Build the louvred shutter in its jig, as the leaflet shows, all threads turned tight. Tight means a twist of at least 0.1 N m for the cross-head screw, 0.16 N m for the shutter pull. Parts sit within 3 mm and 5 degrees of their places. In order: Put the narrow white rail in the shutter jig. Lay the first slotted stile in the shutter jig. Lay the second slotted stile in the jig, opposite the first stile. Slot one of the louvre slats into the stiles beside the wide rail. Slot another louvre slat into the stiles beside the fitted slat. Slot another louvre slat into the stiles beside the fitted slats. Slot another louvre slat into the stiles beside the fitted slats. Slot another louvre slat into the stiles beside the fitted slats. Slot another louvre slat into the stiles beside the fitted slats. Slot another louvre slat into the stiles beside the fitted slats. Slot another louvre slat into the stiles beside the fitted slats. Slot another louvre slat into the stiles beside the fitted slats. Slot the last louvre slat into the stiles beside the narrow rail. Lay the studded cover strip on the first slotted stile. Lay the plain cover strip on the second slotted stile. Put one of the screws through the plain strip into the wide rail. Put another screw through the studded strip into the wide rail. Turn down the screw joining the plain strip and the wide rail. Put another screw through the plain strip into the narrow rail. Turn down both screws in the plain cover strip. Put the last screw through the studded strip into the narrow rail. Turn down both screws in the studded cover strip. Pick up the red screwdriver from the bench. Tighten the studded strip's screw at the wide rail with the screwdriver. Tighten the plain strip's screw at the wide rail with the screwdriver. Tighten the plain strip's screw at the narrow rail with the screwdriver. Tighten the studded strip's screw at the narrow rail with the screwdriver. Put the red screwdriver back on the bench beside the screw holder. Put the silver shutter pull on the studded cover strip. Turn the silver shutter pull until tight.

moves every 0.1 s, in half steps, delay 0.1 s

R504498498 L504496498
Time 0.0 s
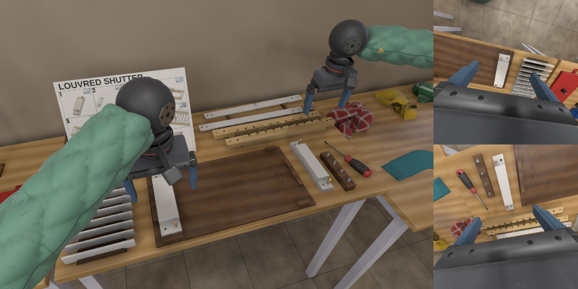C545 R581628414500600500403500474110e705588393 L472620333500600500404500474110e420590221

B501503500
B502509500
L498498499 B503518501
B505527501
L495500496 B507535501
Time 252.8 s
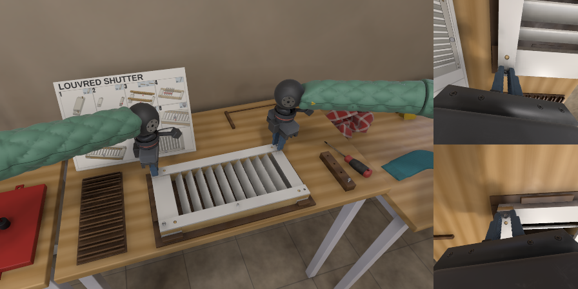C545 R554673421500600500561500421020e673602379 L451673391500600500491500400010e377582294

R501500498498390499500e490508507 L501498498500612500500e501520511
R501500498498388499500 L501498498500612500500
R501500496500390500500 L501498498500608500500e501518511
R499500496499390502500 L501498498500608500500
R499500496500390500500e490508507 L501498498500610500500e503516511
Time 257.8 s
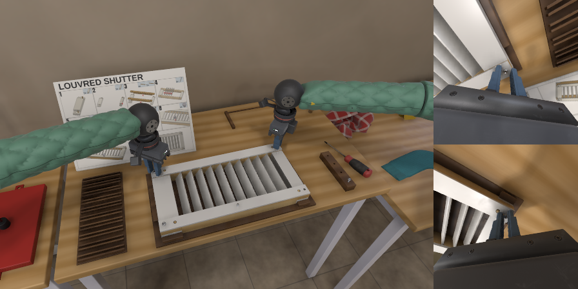C545 R554673421500600500562500579010e673604379 L451673391500600500405500533020e375588294

R501502498498612499500 L500500500500388500500
R501502498500610500500 L499500498500392500500e507494510
R501502496500612500500 L499500496500390500500
R501502496498612499500e488502507 L499500496500390500500e511492514
R501502496500612500500 L501500498500388500500
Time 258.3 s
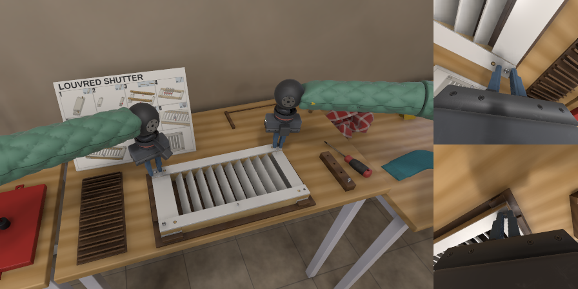C545 R554673421500600500599500488010e673603379 L451673391500600500423500436020e376585294

R499502498500610500500 L499500498500390500500e511492514
R499502498498610499500 L499500498500390500500
R499502498500612500500e490500507 L501500498500388500500e511492514
R499502498500612500500 L500500500500388500500
R501502498500604500500 L499500498500396500500e509496513
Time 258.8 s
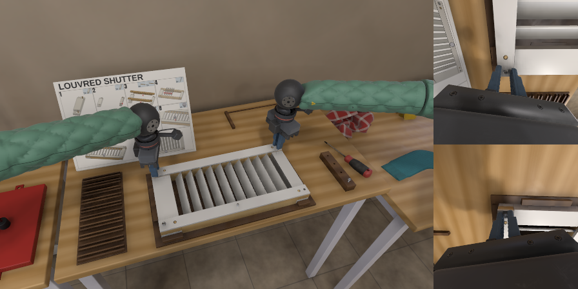C545 R554673421500600500542500409010e673602379 L451673391500600500514500401020e377581294

R501502498500568500500 L499500498500434500500
L499500498500476500500
hold
R499502498500500500500
hold
R499502498500500500510 L501500498500502500480
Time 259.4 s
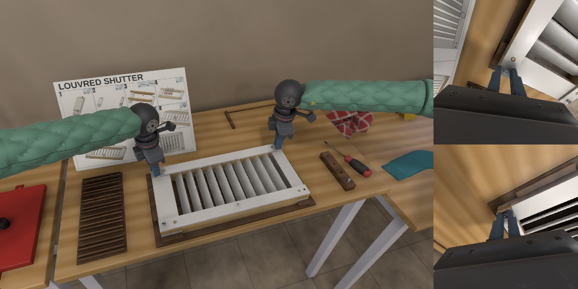C545 R554673421500600500503500400010e673602379 L451673391500600500552500414020e378580294

R499502498500500500509
hold
hold
R501502498500492500500 L501500498500508500500
R501502498500454500500e490504505 L501500498500546500500e505508512
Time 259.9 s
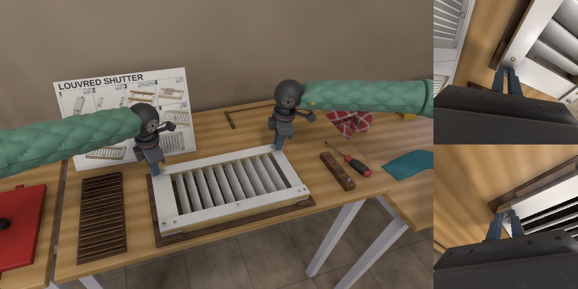C545 R554673421500600500503500400019e673602379 L451673391500600500551500414010e378580294

R501502498500412500500 L501500498500588500500
R499502498500392500500 L501500498500608500500e499524510
R499502498500386500500 L501502498500614500500
R499502498500388500500e490508507 L501502498500612500500e501520511
R501502498500388500500 L501502498500612500500
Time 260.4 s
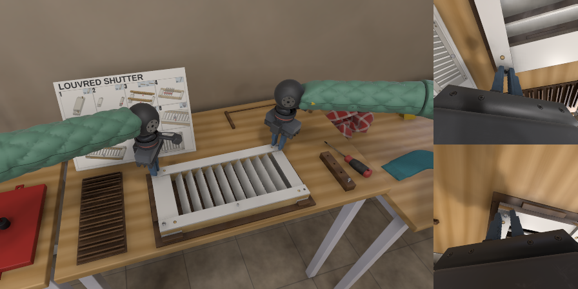C545 R554673421500600500575500434019e673602379 L451673391500600500472500404010e377582294

R501502498498386499500 L501502498500614500500e501520511
R501502498498388499500 L501502498500612500500
R499502496500388500500e490508507 L501502498500614500500e503516511
R499502496500388500500 L501502498500614500500
R499502496500388500500 L501502498500612500500e504518514
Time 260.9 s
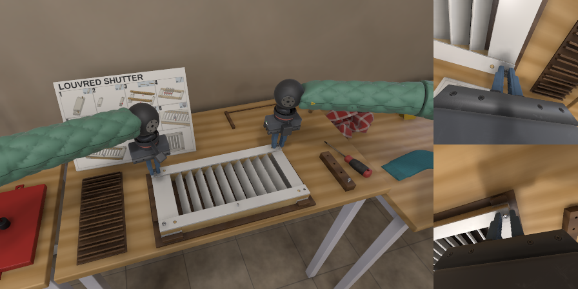C545 R554673421500600500595500531019e673603379 L451673391500600500403500474010e376585294

R501502496498390499500 L501502498500612500500
R503502497498388499500e490506505 L501502498500616500500e504518514
R501502498500388500500 L501502498500614500500
R498502499500390500500 L502502499500612500500e503516511
R499502498500390500500 L502502499500612500500
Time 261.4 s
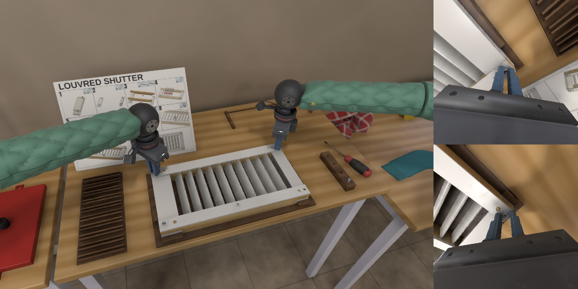C545 R554673421500600500523500597018e673604379 L451673391500600500427500568010e375589293

R502502499500388500500e492506506 L501502498500614500500e505514512
R501502498500388500500 L501502498500614500500
R502502499500388500500 L501502498500614500500e503518511
R504502499500388500500 L501502498500614500500e502516509
R502502499500388500500 L502502499500614500500
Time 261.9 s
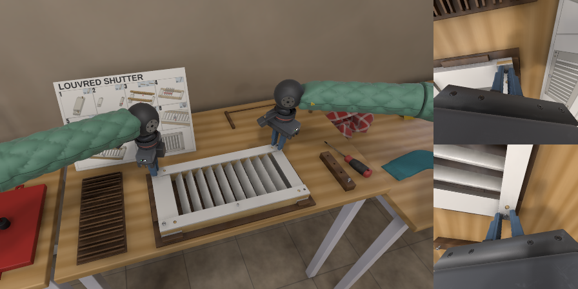C545 R554673420500600500429500571019e673605379 L450673391500600500520500598010e374591293

R502502501500388500500e490506505 L502502499500614500500e502514509
R500502500500390500500 L502504499500614500500
R499502498500390500500 L501504498500612500500e505514512
R499502496500388500500e488506507 L501504498500612500500
R501502496500388500500 L501504498500614500500
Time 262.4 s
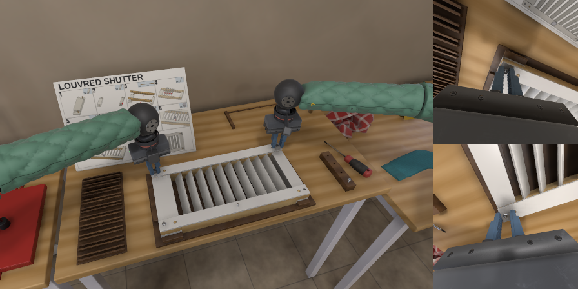C545 R554673421500600500403500476019e673605379 L451673391500600500594500534010e374593293

R501502498500390500500 L501504498500612500500e502518509
R500502500500396500500 L501504498500606500500
R500502500500434500500 L501504498500570500500e504510509
R501502498500476500500
hold
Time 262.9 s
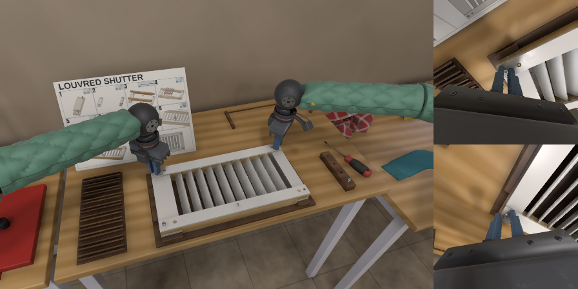C545 R554673421500600500450500414019e674606379 L451673391500600500590500456010e374595293

hold
R501502498500502500481 L501504498500502500510
hold
hold
hold
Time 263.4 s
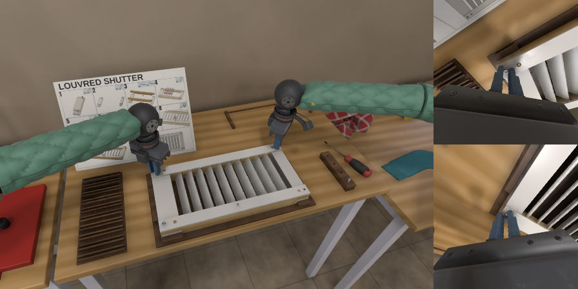C545 R554673421500600500450500413010e674606379 L450673391500600500590500456019e374595293

R499502498500508500500 L503500497
R499502498500546500500e488500507 L503482497
R501502498500588500500 L503460497500498500500
R501504498500608500500 L502448492500484500500
R501504498500612500500e488504507 L504452487500464500500
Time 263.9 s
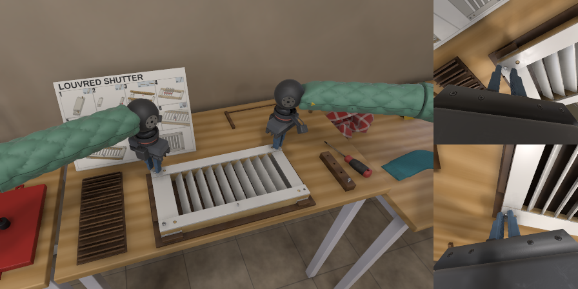C545 R554673421500600500420500440010e674605379 L451669391500600500590500457020e374593293

R501504498500614500500 L506466481500444500500e502484499
R501504498500614500500 L507482477500428500500e499488496
R501504498500614500500 L508490473500418500500e499492496
R501504498500612500500 L508494471500414500500e499494496
R501504498500612500500 L508496471500410500500e497498495
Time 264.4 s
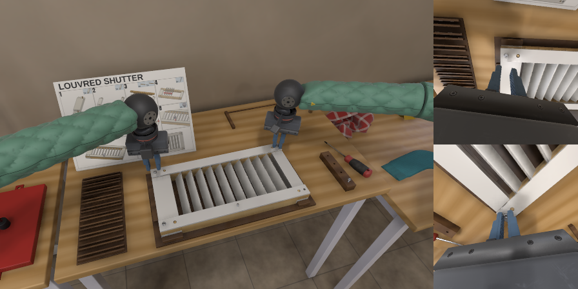C545 R554673421500600500407500538010e673605379 L452663386500600500598500517020e373589289

R501504498500612500500 L508498471500410500500e497496495
R502504499500616500500 L508498471500408500500e501494498
R502504499500614500500 L508496471500408500500e501494498
R502504499500612500500 L508496471500408500500e501496498
R501504498500614500500 L509496469500408500500e501498498
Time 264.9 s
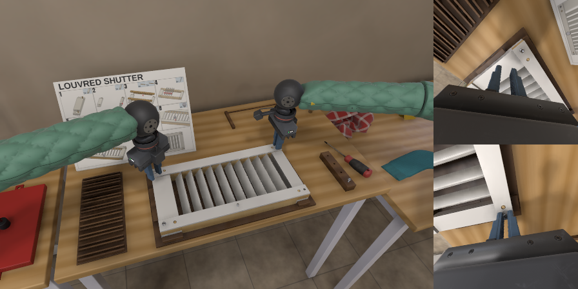C545 R554673421500600500483500599010e673604379 L454662378500600500553500585020e371586285

R501504498501614498500 L509498469500408500500e501498498
R501504496500614500500 L510496472500408500500e501494498
R501504496500616500500 L508496471500408500500e499492496
R503504497500614500500 L509496469500408500500e501494498
R503504497500614500500 L508496471500408500500e501494498
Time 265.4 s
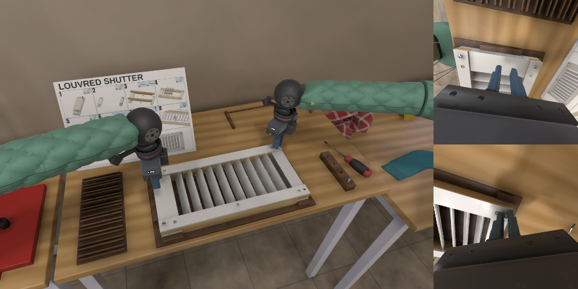C545 R554673421500600500575500566010e673603379 L456662371500600501472499596020e370584282

R501504496498616499500 L510498472500408500500e499496498
R501504496498612499500 L508498471500410500500e501496498
R501504496500612500500 L509496469498408499500e501494498
R501506496500612500500 L508496471499410498500e502494499
R501506496498612499500 L508496471500410500500e501494498
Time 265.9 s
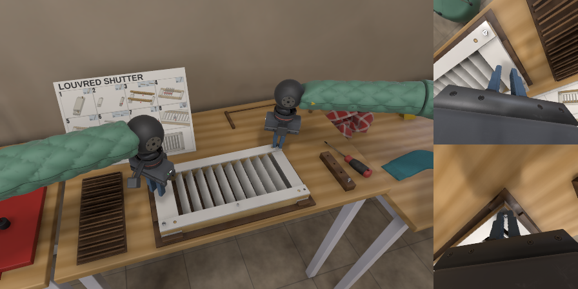C545 R554673421500600500595500469010e673602379 L458662363500600500409500542020e369581278

R501506496500614500500 L508496471500408500500e501496498
R499506498500614500500 L508498471500410500500e501496498
R499506498500612500500 L508498471500410500500e501496498
R499506498500604500500 L508498471500410500500e499494496
R501506498500566500500 L508496471500410500500e502494499
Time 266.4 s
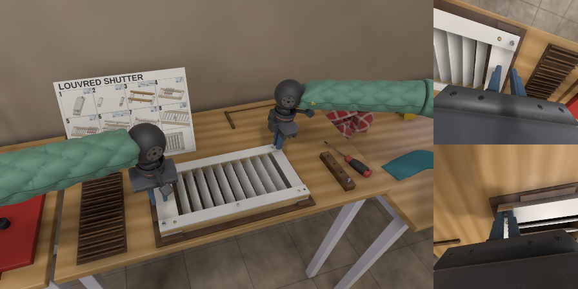C545 R554673421500600500524500403010e673601379 L461662356500600500408500460020e369579275

R501506498500528500500 L508496471500410500500e502494499
L508498473500412500500e501496498
L508498473500418500500e501496498
L507498477500426500500e501496498
L509500478500432500500e500496500
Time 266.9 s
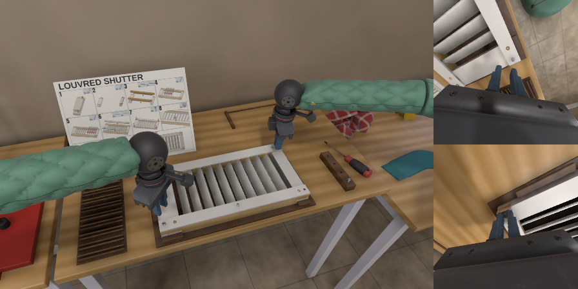C545 R554673421500600500504500400010e673601379 L462662349500600500465500406020e368577272

L508504481500440500500e499498502
L505506485500450500500e501502504
L504512487500460500500e500506506
L503516488500470500503e500508508
L502520492500482500500e499510510
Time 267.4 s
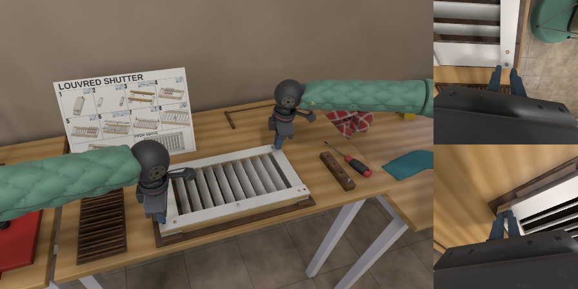C545 R554673421500600500504500400010e673601379 L464664345500600500512500401020e368576270

L501520496500492500500e500510513
L502512499
L502502499
hold
hold
hold
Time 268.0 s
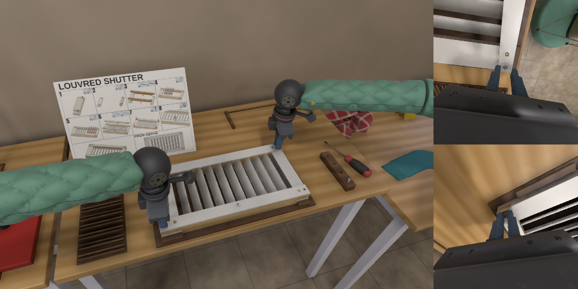C545 R554673421500600500504500400010e673601379 L464668344500600500517500402023e368578271

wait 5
R499506498500500500510
hold
hold
hold
R501494498
R501472498
